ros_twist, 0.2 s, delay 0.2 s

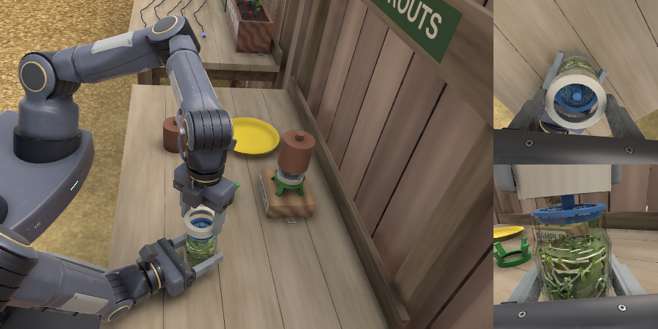R 548 -14 51, 60 80 0, 80 -60 0, 70. L 536 -29 146, 0 0 -100, 95 -31 0, 69. Camera 694 -566 764, -12 76 -63, 96 25 12

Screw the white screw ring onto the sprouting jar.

right_twist: {linear: {x: -0.002, y: 0.002, z: 0.001}, angular: {x: 0.00, y: 0.00, z: 0.00}}
right_gripper: {position: 0.060}
left_twist: {linear: {x: 0.003, y: 0.001, z: -0.040}, angular: {x: 0.00, y: 0.00, z: 0.00}}
left_gripper: {position: 0.059}
